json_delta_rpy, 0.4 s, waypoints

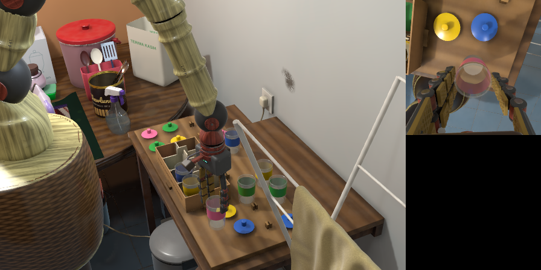R 504 -107 155, 0 0 -100, 41 -91 0, 54. Base. Camera 253 -1132 1085, 18 81 -56, 97 -25 -5

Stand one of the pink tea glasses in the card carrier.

{"arm": {"position": {"x": 16.7, "y": 128.9, "z": 65.6}, "rotation": {"roll": -0.3, "pitch": 0.3, "yaw": -14.2}, "grip": 0.37}, "base": {"forward": 0.0, "left": 0.1, "turn_left": 0.0}}
